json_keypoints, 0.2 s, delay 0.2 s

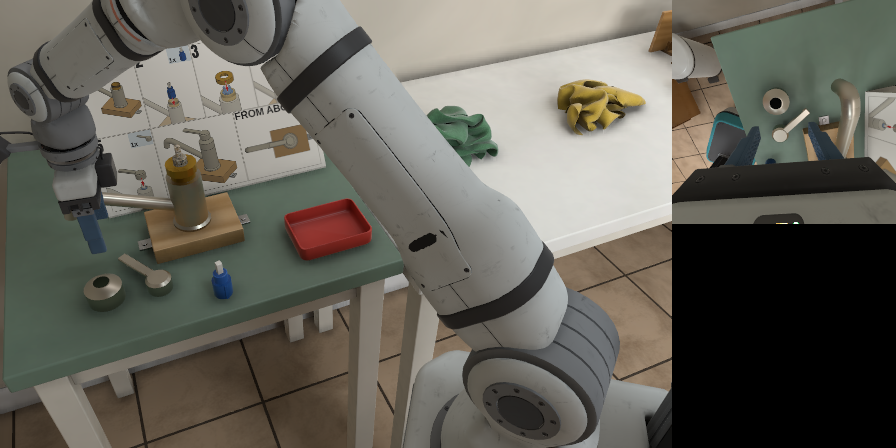R 649 -184 129, 0 0 -100, 48 -88 0, 66. Base. Camera 162 355 687, 18 -74 -65, -97 -24 0
{"arm": {"points": [648.6, -184.2, 249.3, 628.3, -146.2, 129.3, 669.7, -221.6, 129.2]}, "base": [0.0, 0.0, 0.000]}

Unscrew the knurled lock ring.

{"arm": {"points": [624.4, -243.7, 322.5, 621.2, -201.1, 202.3, 628.1, -286.9, 202.6]}, "base": [-0.1, 0.0, 0.000]}
